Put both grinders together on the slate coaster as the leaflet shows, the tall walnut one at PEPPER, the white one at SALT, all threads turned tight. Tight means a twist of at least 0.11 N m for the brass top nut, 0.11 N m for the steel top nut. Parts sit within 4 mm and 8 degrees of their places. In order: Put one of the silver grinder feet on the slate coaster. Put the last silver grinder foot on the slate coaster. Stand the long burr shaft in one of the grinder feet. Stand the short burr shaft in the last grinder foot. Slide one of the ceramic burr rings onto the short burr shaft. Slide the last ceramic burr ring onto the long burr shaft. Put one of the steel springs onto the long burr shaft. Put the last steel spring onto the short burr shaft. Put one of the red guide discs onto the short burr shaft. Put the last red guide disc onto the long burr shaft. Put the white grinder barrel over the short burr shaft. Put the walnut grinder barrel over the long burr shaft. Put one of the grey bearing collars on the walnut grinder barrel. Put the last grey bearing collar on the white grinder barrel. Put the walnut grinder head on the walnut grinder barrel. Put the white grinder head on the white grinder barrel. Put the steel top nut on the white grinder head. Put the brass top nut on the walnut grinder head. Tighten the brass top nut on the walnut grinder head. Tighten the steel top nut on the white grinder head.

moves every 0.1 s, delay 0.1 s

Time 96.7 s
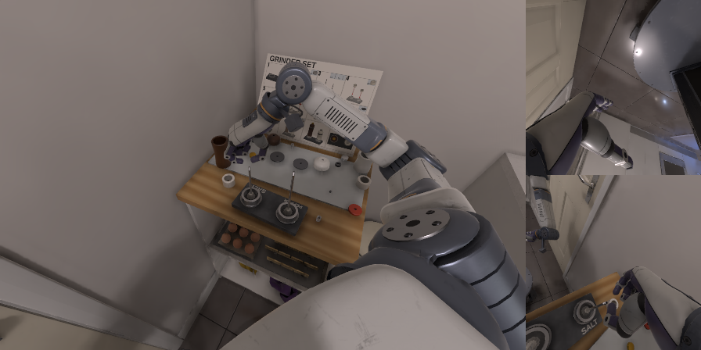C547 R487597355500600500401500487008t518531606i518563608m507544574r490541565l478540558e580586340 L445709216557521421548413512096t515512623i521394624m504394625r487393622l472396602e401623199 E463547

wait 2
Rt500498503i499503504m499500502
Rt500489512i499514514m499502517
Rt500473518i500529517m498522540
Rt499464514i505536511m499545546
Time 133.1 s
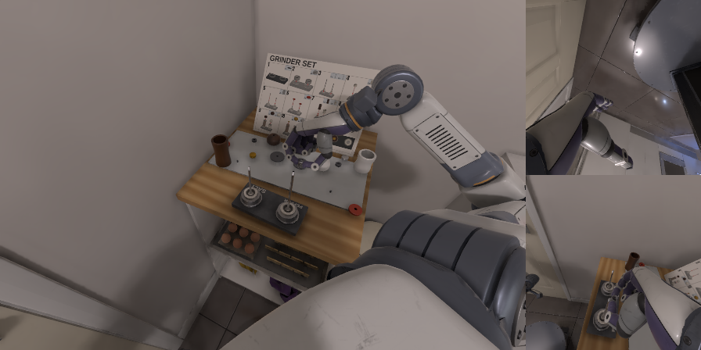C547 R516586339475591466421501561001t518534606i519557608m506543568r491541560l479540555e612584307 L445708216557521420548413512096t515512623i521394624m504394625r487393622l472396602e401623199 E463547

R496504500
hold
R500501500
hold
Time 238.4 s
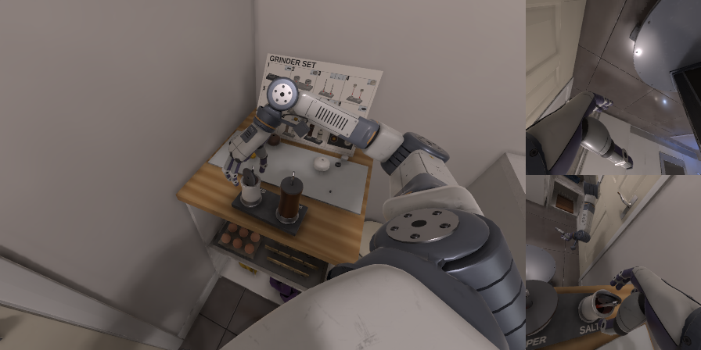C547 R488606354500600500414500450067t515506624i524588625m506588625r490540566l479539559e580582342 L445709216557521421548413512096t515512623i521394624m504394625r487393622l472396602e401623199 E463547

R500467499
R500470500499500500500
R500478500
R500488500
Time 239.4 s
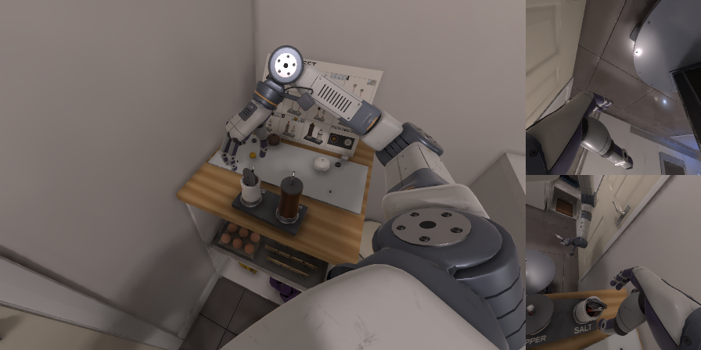C547 R488592354500600500414500450067t515506624i523589625m506587625r490540566l479539560e576579346 L445709216557521421548413512096t515512623i521394624m504394625r487393622l472396602e401623199 E463547

Rt500485499i494512500m500460459
Rt500487498i494511498m501472457
hold
hold
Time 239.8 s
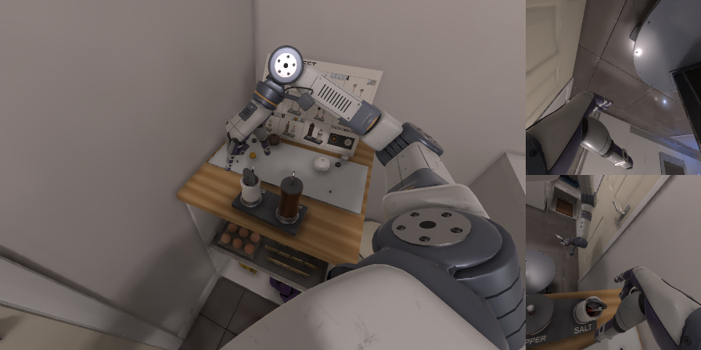C547 R488592354500600500414500450070t515489623i517604624m506544581r490540566l479539560e576579346 L445709216557521421548413512096t515512623i521394624m504394625r487393622l472396602e401623199 E463547

Rm500500496
Rt500501500i500499500
R500501499502503500500t500511501i500489501
R499501498505508499500t500514501i500488501
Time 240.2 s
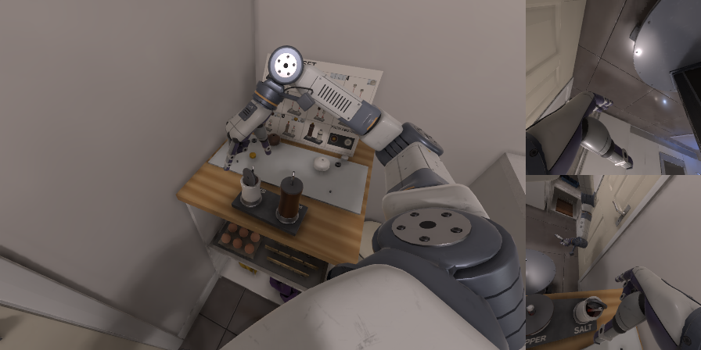C547 R488592354500600500413500450070t515489623i516604624m506544574r490540566l479539560e576579345 L445709216557521421548413512096t515512623i521394624m504394625r487393622l472396602e401623199 E463547

R498502497509512498500t500515501i500486501
R498502497511515497500t500505501i500494501
R497502496511516497500t500511501i500487501m500500498r500500498l500500498
R496502496512517498500t500505500i500496500m500500499r500500499l500499500
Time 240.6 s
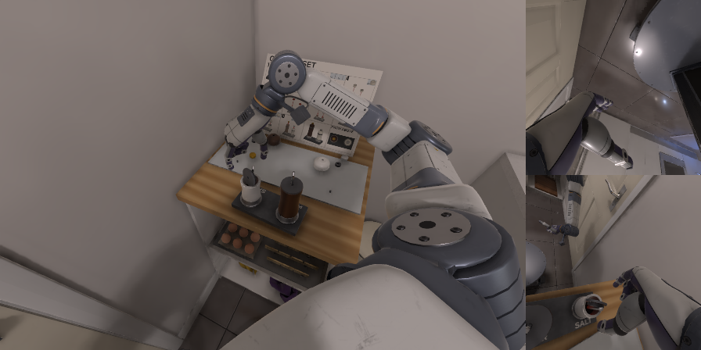C547 R487593354504599512406508467048t515503625i516589626m506544574r490540566l479539559e579577345 L445709216557521421548413512096t515512623i521394624m504394625r487393622l472396602e401623199 E463547

R497503496512517498500t500513499i500490499m500500498r500500498l500500498
R497503497512517498500t499497499i499504499m500500501r500500501l500500501
R496503497512517498500
R496504496511517497500t500493500
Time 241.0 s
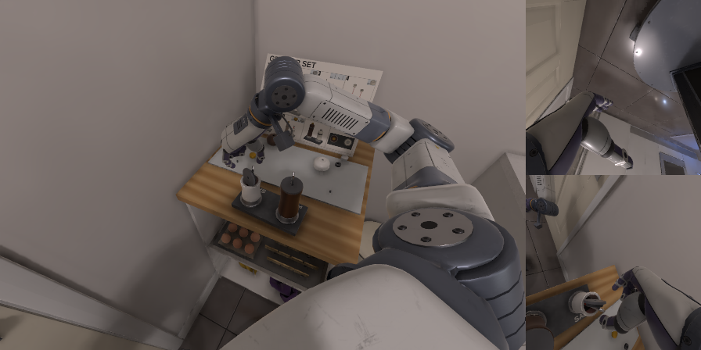C547 R486594353512596527401514492038t515511624i515583625m506544573r490540565l478539559e579576345 L444709216557521421548413512096t515512623i521394624m504394625r487393622l472396602e401623199 E463547

R496503496511517497500i500502500
R496503496512517497500
R496503497512517497500
R496504497512517497500
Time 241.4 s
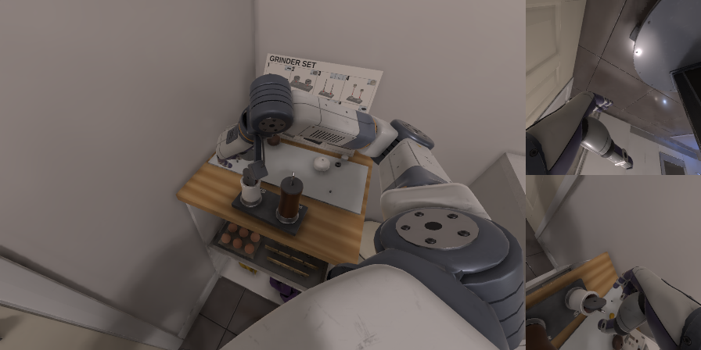C547 R485595352523590537403517518045t515506624i515587625m506544574r490540566l478539559e572578348 L445709216557521421548413512096t515512623i521394624m504394625r487393622l472396602e401623199 E463547

R496504497512517498500
R496504497512517497500e469500510
R496503497511516497500e470490511
R496503497510515497500e473479512
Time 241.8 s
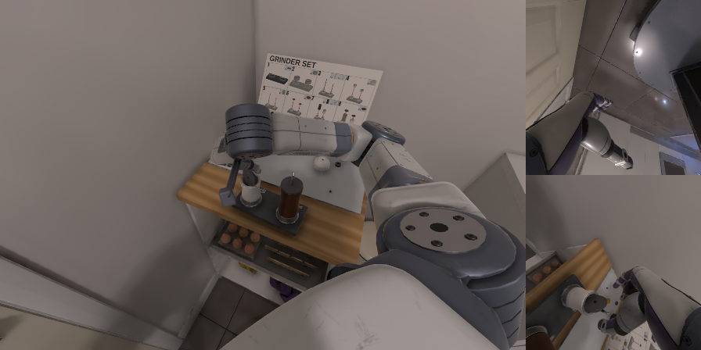C547 R484596351536582544411515544045t515506625i515587625m506544574r490540566l478539559e561580351 L445708216557521421548413512096t515512623i521394624m504394625r487393622l472396602e401623199 E463547

R496503497509514498500e477461514
R496503498510514498500e474440515
R497503498510514497500e468430512
R497504498510515497500e459428504
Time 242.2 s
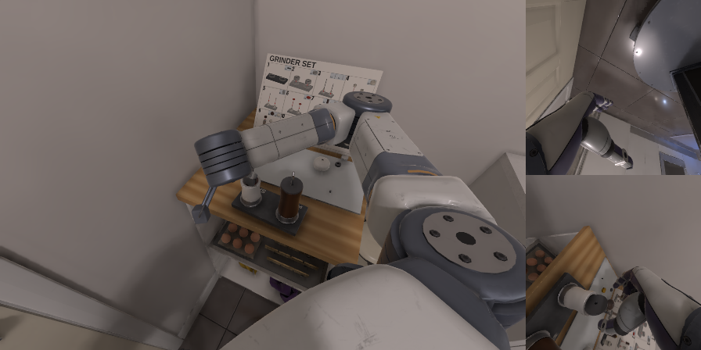C547 R483597350547574547422510562045t515506625i515587625m506544574r490540566l478539559e550565356 L444709216557521421548413512096t515512623i521394624m504394625r487393622l472396602e400623199 E463547

R497504498510516497500e454431498
R497503499510515498500e452443491
R498502500508513498500e461459490
R499502500505508499500e475478492
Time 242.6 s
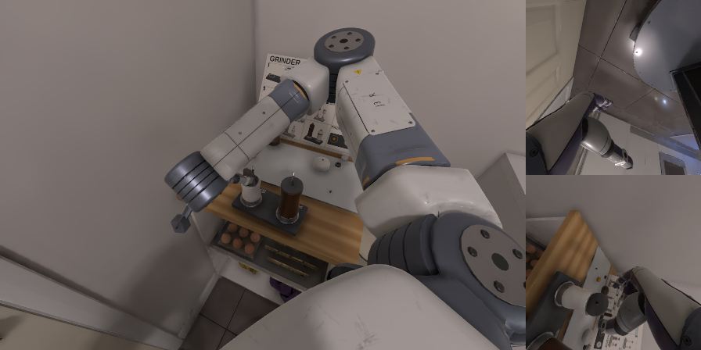C547 R483598349559566546437502578045t515506625i515587625m506544574r490540566l478539559e533539356 L445709216557521421548413512096t515512623i521394624m504394625r487393622l472396602e401623199 E463547

hold
R500500500500501500500
hold
hold
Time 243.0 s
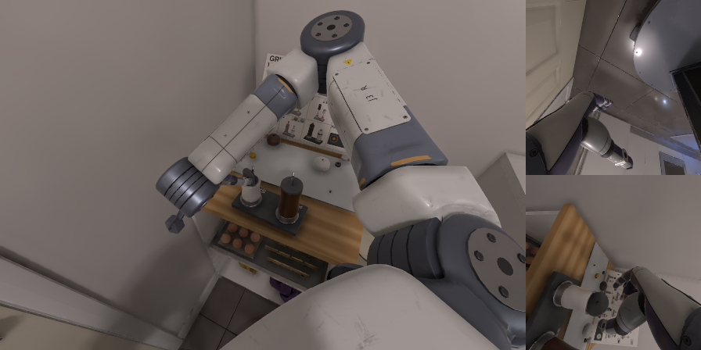C547 R482598349562564545442500581045t515506625i515587625m506544574r490540566l478539559e526533354 L445709216557521421548413512096t515512623i521394624m504394625r487393622l472396602e401623199 E463547

hold
hold
R504507502e500496499
R507513504e500492498
R509516506e499490497
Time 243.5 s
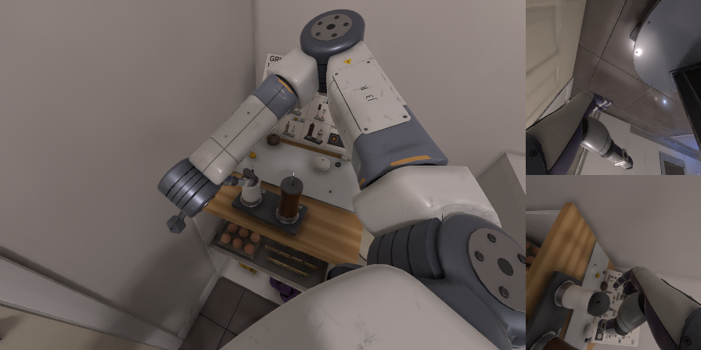C547 R483600350562564545442500581045t515506625i515587625m506544574r490540566l478539559e526533354 L445709216557521421548413512096t515512623i521394624m504394625r487393622l472396602e401623199 E463547

R508516506e498491497
R507513505e500496499
R505510504e502501501
R503506502
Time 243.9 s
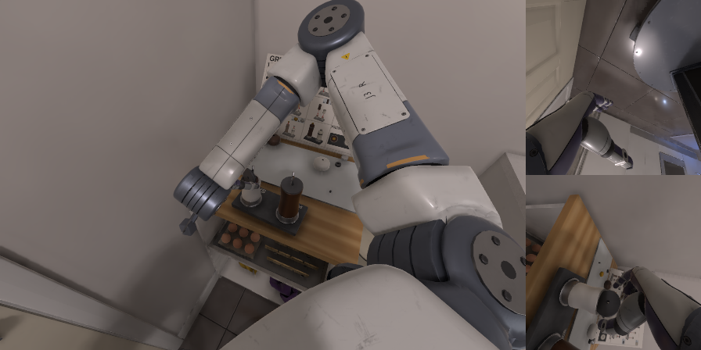C547 R486606352563564545442500581045t515506625i515587625m506544574r490540566l478539559e526530353 L445709216557521421548413512096t515512623i521394624m504394625r487393622l472396602e401623199 E463547

hold
hold
hold
Rt500505500i500494500
hold
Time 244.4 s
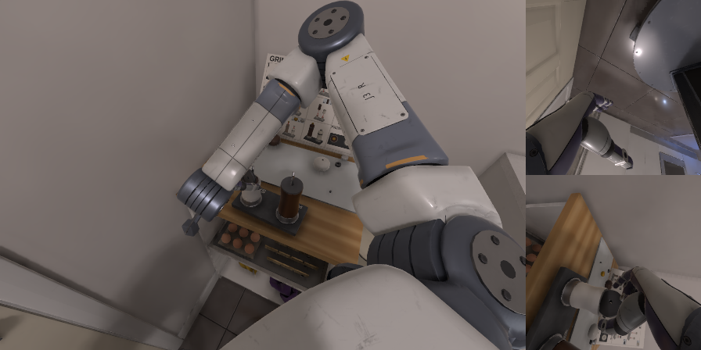C547 R487607352562564545442500581045t515506625i515587625m506544574r490540566l478539559e526530354 L445709216557521421548413512096t515512623i521394624m504394625r487393622l472396602e401623199 E463547

Ri500494500
Rt500504500i500495500
Ri500495500
Rt500503500i500495500
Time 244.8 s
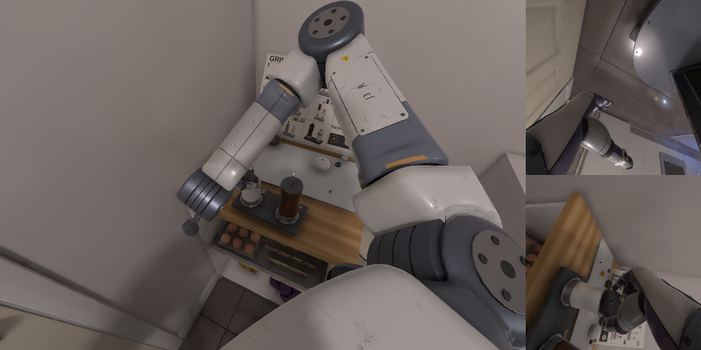C547 R487607352562564545442500581035t515512625i515579625m506544574r490540566l478539559e526530354 L445709216557521421548413512096t515512623i521394624m504394625r487393622l472396602e401623199 E463547

Rt500503500i500495500
Rt500504500i500495500
Rt500501500i500499500
Rt501506499i501495499m500500499r500500499l501500499
Rt500511499i501490499m500500497r500500497l501500497
Rt500513499i501487498
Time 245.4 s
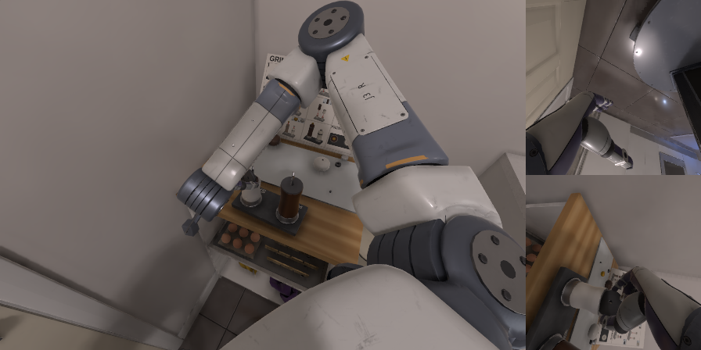C547 R487607352562564545442500581031t515514624i515576625m506544574r490540566l479539559e526530354 L445709216557521421548413512096t515512623i521394624m504394625r487393622l472396602e401623199 E463547

Rm500500497r500500497
Rt501514498i502485497m500500497r500500497l501500498
Rm500500497l501500498
Rm500500497r500500497l500500498
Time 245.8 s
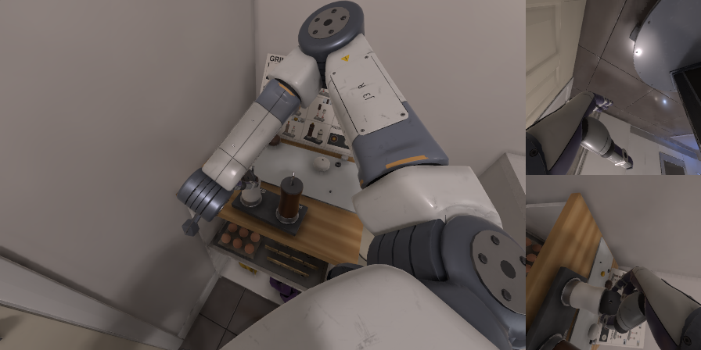C547 R487607352562564545442500581029t515515625i515575625m506544570r490540562l479539556e526530354 L445709216557521421548413512096t515512623i521394624m504394625r487393622l472396602e401623199 E463547

Rm500500497r500501497l500500498
R500499500
R499496500m500500497r500501498l500501498
R498492500
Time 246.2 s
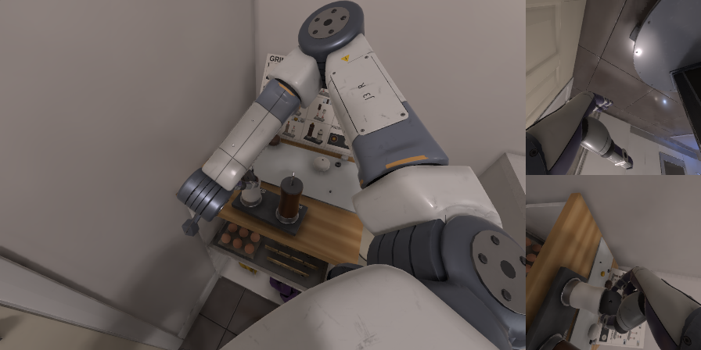C547 R487607352562564545442500581029t515515624i516575625m506544566r490541559l479539554e526530354 L445709216557521421548413512096t515512623i521394624m504394625r487393622l472396602e401623199 E463547

R497487499
R496482498i501486498m500501498r500501499l500501499
R497477498
R498473498e505475492
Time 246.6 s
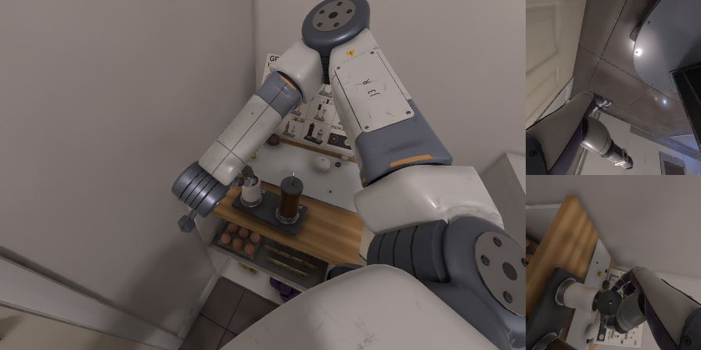C547 R486602352562564545442500581030t515515624i516575625m506544564r490541557l478541552e527528353 L445709216557521421548413512096t515512623i521394624m504394625r487393622l472396602e401623199 E463547

R499471499i501486497r499501499l500501499e505468488
R499473500e507472489
R500483500
R500493500
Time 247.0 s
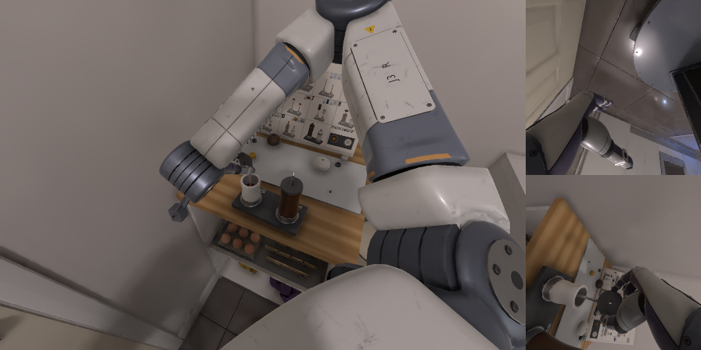C547 R485591352562564545441500581030t515515624i515574625m506545563r490542556l478542551e530517349 L445709216557521421548413512096t515512623i521394624m504394625r487393622l472396602e401623200 E463547

hold
hold
hold
hold
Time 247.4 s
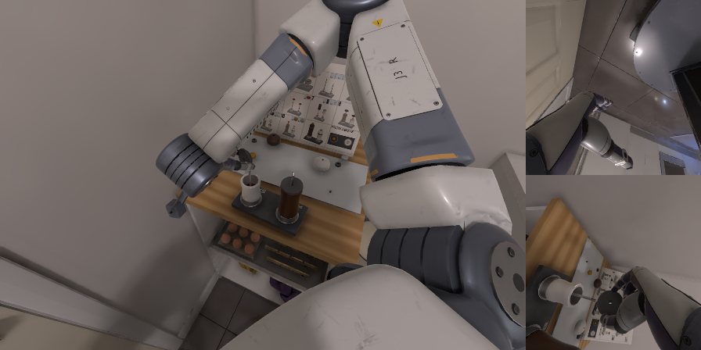C547 R485589351562564545442500581030t515515624i515574625m506545563r490542556l478542551e530516348 L445709216557521421548413512096t515512623i521394624m504394625r487393622l472396602e401623199 E463547

hold
hold
R500499501495497503500
R501499501490495505500
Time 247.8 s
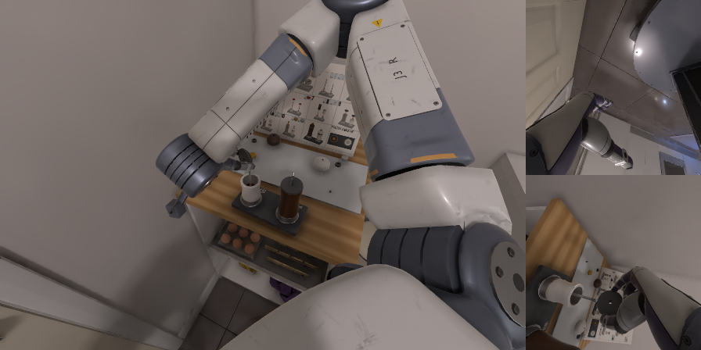C547 R485589352562564545441501581030t515515624i515574625m506545563r490542556l478542551e530516349 L445709216557521421548413512096t515512623i521394624m504394625r487393622l472396602e401623199 E463547

R503498502487493508500
R504499503485492509500
R504498503485492509500
R503498503484492509500
